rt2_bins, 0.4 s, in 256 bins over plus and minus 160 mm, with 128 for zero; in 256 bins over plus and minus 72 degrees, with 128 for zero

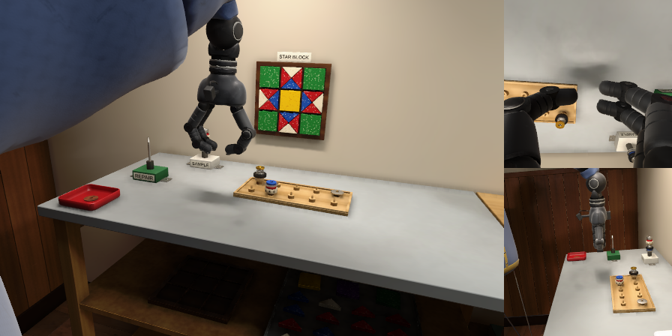R 645 83 122, -2 3 -100, -35 93 4, 28, tips 0 -26 159, 15 24 160, -15 24 160. Camera 105 -457 331, 74 60 -31, 64 -77 3

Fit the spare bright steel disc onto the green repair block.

0 166 89 131 128 128 128 210 128 128 128 128 128 128 128 128 128
